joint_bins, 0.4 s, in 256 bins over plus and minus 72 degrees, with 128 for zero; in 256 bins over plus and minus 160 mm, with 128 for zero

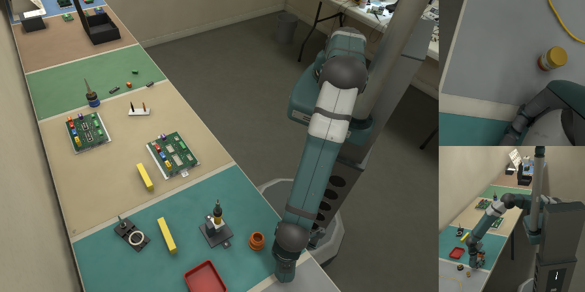R joints -100 67 73 40 -21, -37 537 3, 31 -52 -80, -41 68 -60, 10, tips 17 13 125, 20 36 109, 5 41 64. Torso joints 756. Base. Camera -47 902 849, 35 -57 -75, -85 -53 1

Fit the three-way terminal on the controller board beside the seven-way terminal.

128 128 128 128 128 43 130 121 128 128 129 129 128 128 128 128 128 128 128
